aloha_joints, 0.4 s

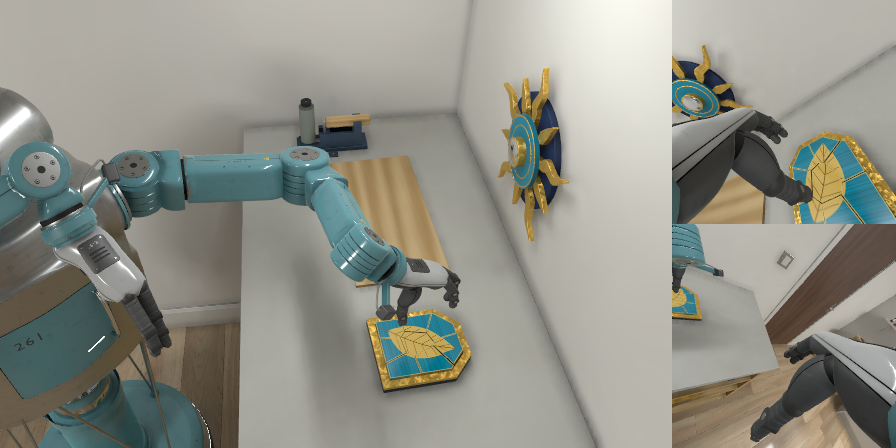R joints 147 3 -83 94 -81 97 -88, 404 66 318, 0 0 -100, 100 0 0, 96, tips 15 -12 123, 21 106 124, 4 106 125. L joints 89 59 -65 92 40 -105 87, 580 482 107, 4 9 -100, -37 -92 -10, 79, tips 15 0 125, 24 -94 126, 7 -94 125. Torso joints 211. Camera 947 -83 966, -52 49 -70, 71 71 -2
[1.556, 1.035, -1.140, 1.604, 0.691, -1.838, 1.523, 0.82, 0.015, 0.000, 0.125, 0.024, -0.094, 0.126, 0.007, -0.094, 0.125, 2.570, 0.047, -1.449, 1.644, -1.422, 1.686, -1.528, 1.00, 0.015, -0.012, 0.123, 0.021, 0.106, 0.124, 0.004, 0.106, 0.125, 0.211]

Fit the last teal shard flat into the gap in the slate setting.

[1.796, 1.209, -1.296, 1.969, 1.010, -2.014, 1.723, 0.83, 0.015, 0.001, 0.125, 0.024, -0.095, 0.126, 0.006, -0.094, 0.125, 2.569, 0.046, -1.450, 1.643, -1.423, 1.686, -1.529, 1.00, 0.015, -0.012, 0.123, 0.021, 0.106, 0.124, 0.004, 0.106, 0.125, 0.212]
